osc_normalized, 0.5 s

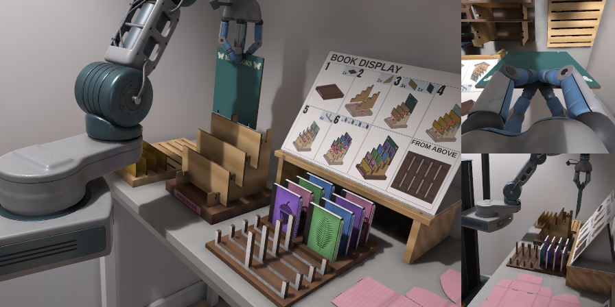R 600 247 349, 0 1 -100, 60 80 1, 6, tips 0 -12 155, 12 0 156, 0 12 156, -12 0 157. Base. Camera 2 -690 492, 50 79 -36, 86 -51 8

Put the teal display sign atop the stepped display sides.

[-0.156, -0.563, 0.316, 0.000, 0.000, 0.000, 1.00, 0.000, 0.000, 0.000, 0.000, 0.000, 0.000, 0.000, 0.000, 0.000, 0.000, 0.000, 0.000, 0.000, 0.000, 0.000]
